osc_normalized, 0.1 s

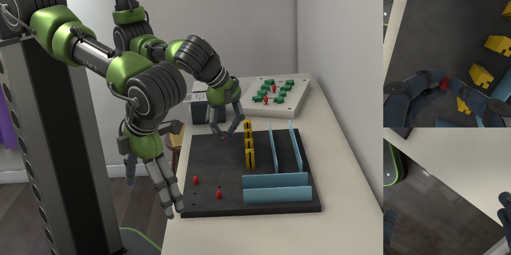R 665 -124 174, 0 0 -100, 100 0 0, 126, tips 0 -75 146, 12 74 147, -12 74 147. L 478 236 103, -1 -1 -100, 40 92 -2, 1, tips 0 9 145, 12 -10 147, -12 -7 146. Base. Camera 1334 -499 656, -73 53 -42, 63 77 -11

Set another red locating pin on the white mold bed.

[0.000, 0.000, 0.000, 0.000, 0.000, 0.000, -1.00, 0.000, 0.000, 0.000, 0.000, 0.000, 0.000, 0.000, 0.000, 0.000, -0.074, 0.156, 0.009, -0.001, 0.003, 0.013, 1.00, 0.000, 0.000, 0.000, 0.000, 0.000, 0.000, 0.000, 0.000, 0.000, 0.000, 0.000, 0.000]
